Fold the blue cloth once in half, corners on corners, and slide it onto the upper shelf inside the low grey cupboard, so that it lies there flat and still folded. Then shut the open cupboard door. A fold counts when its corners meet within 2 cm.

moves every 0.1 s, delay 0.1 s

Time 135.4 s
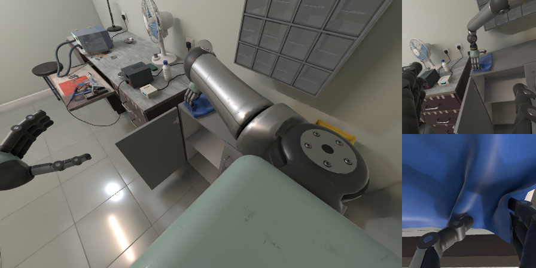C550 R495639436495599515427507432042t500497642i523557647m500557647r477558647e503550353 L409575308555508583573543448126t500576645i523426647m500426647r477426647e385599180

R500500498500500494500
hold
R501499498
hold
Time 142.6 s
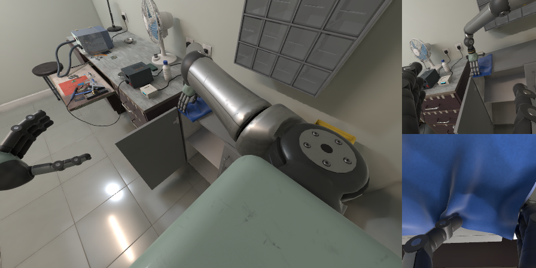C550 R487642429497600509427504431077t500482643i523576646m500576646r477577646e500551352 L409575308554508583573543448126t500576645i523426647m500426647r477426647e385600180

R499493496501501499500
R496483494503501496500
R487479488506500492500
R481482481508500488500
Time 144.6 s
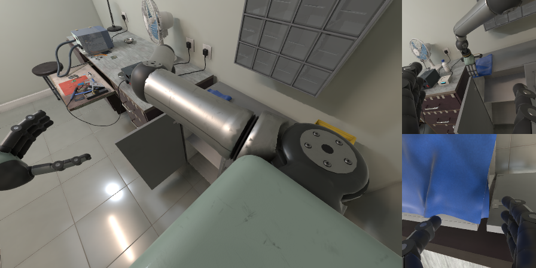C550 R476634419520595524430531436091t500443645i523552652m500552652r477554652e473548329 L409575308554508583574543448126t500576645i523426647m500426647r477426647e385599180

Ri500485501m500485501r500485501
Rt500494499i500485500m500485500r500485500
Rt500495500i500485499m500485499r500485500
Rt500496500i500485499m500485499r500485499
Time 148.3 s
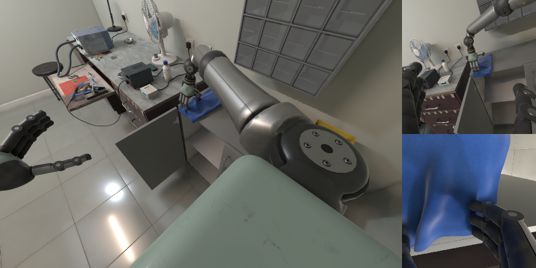C550 R483641423487599493428486432088t500402631i523509647m500508647r477510647e513553357 L409575308554508583573543448126t500576645i523426647m500426647r477426647e385600180

Ri500508500m500507500r500508500
R501500497i500509501m500509501r500508501
Rm500509501
hold
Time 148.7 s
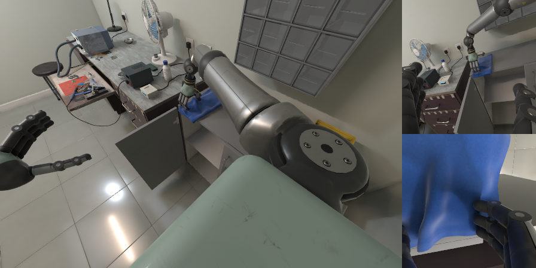C550 R483641423487599493428486432096t500402631i523518646m500516646r477519646e513553357 L409575308555508583573543448126t500576645i523426647m500426647r477426647e385600180

hold
hold
hold
hold
R498493496503500497500
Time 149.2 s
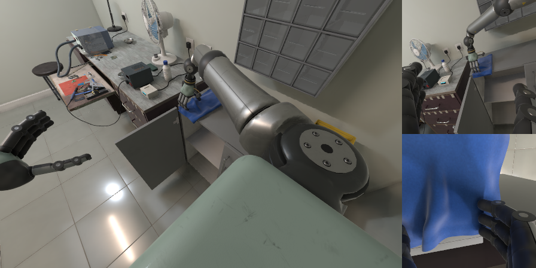C550 R483641423487599493428486432101t500402631i523521646m500521646r477521646e513553357 L409575308555508583573543448126t500576645i523426647m500426647r477426647e385600180

R495485495507500492500e455475480
R488484491510500489500
R486490487511501488500
R485495486511500487500
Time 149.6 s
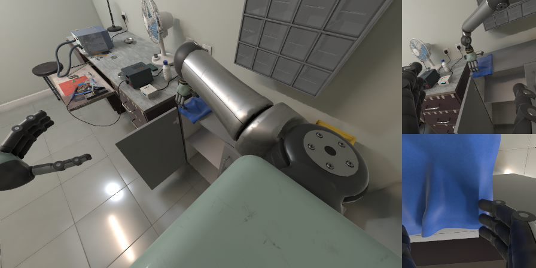C550 R480637421499600504427501431101t500402631i523521646m500521646r477521646e496545349 L409575308555508583573543448126t500576645i523426647m500426647r477426647e385600180

R491498491507500491500
hold
R502501500
hold
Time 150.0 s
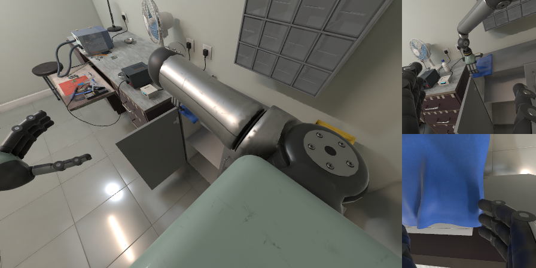C550 R477637419509599512428515432101t500402631i523521646m500521646r477521646e482543338 L410575308555508583573543448126t500576645i523426647m500426647r477426647e386600180

hold
hold
R495501494504500496500
R490504491507500492500
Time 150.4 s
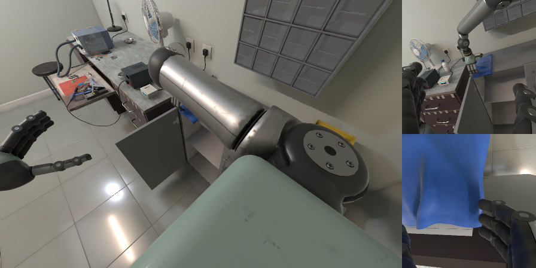C550 R476637418509599512428515432101t500402631i523521646m500521646r477521646e482544338 L409575308554508583573543448126t500576645i523426647m500426647r477426647e385600180

R487508488510500489500
R489511490511501488500
R491516492511500487500
R496519496511500487500
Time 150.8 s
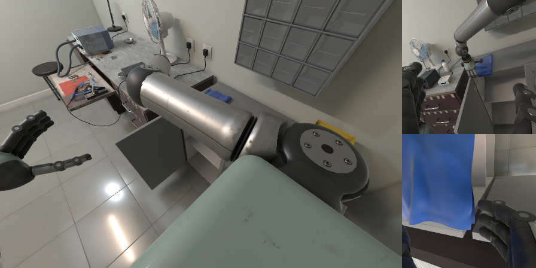C550 R471641415525593526432536436101t500402631i523521646m500521646r477521646e471549327 L410575308555508583574543448126t500576645i523426647m500426647r477426647e386600180

R500521499510500489500
R504521502508500492500
R509515507505500496500
R511508509
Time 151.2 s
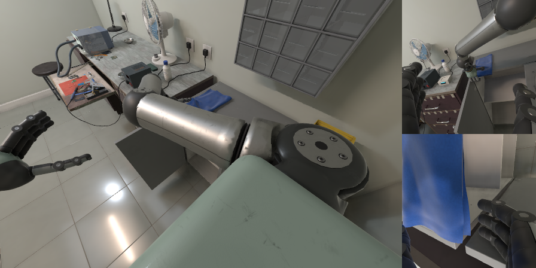C550 R472650416539584538439554443101t500402631i523521646m500521646r477521646e468561320 L410575308555508583574543448126t500576645i523426647m500426647r477426647e386600180

R512502510
R512500509500500500500
R510499508
R508497507
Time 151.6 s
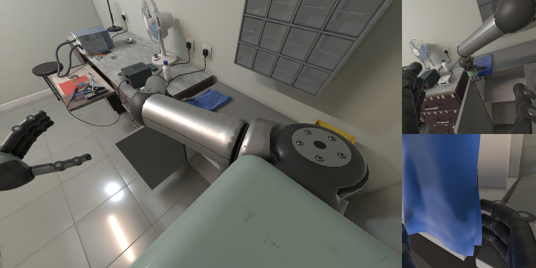C550 R476651419539584538439554443101t500402631i523521646m500521646r477521646e469562322 L409575308554508583574543448126t500576645i523426647m500426647r477426647e385600180

R505495503
R501492499
R498490496
R497489495
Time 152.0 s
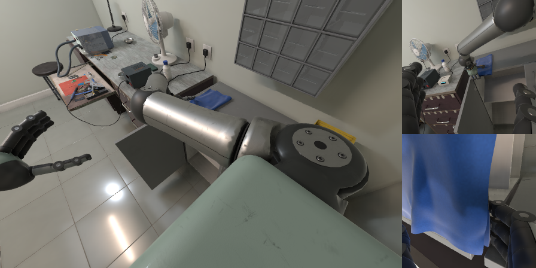C550 R477649421539584538439554443101t500402631i523521646m500521646r477521646e470561323 L409575308555508583573543448126t500576645i523426647m500426647r477426647e385600180

R498489496
R499489497
R499488498
R500488498
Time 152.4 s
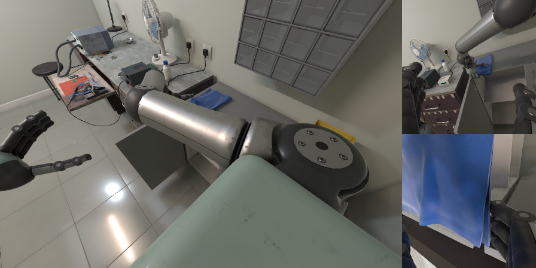C550 R476645419539584538439554443101t500402631i523521646m500521646r477521646e468558321 L409575308555508583573543448126t500576645i523426647m500426647r477426647e386600180

R502489499
R502490500
hold
R502498500
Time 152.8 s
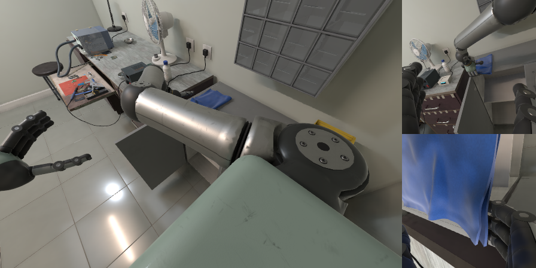C550 R476640419539584538439554443101t500402631i523521646m500521646r477521646e467555320 L409575308555508583573543448126t500576645i523426647m500426647r477426647e385600180

hold
hold
Rt500513509i500493500m500493500r500493500
Rt500519512i500493501m500494501r500493501
